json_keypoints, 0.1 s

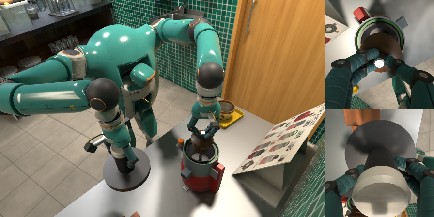R 476 -290 321, 0 1 -100, -99 -10 0, 43, tips 0 -30 145, 12 30 146, -12 30 146. L 550 -21 285, -1 0 -100, -56 -83 0, 8, tips 0 15 145, 12 -9 146, -12 -10 146. Base. Camera 827 -401 802, -60 46 -65, 64 76 -6
{"right": {"points": [475.8, -291.1, 441.3, 507.1, -287.2, 321.4, 444.8, -293.6, 321.3], "thumb": [0.0, -29.6, 144.7], "index": [11.5, 29.8, 146.3], "middle": [-11.5, 30.2, 146.4]}, "left": {"points": [550.7, -21.3, 405.2, 542.2, -32.6, 285.2, 557.6, -9.8, 285.1], "thumb": [0.0, 15.2, 145.0], "index": [11.5, -9.0, 146.4], "middle": [-11.5, -9.8, 146.2]}, "base": [0.0, 0.0, 0.000]}

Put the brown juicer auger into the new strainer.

{"right": {"points": [475.7, -290.8, 442.1, 499.7, -287.7, 322.2, 452.0, -292.6, 322.1], "thumb": [0.0, 2.5, 131.7], "index": [11.5, 1.1, 135.5], "middle": [-11.5, 2.7, 137.4]}, "left": {"points": [550.2, -20.2, 377.2, 543.9, -28.6, 257.2, 555.1, -12.0, 257.1], "thumb": [0.0, 5.7, 141.3], "index": [11.5, -1.4, 143.5], "middle": [-11.5, -2.2, 143.3]}}
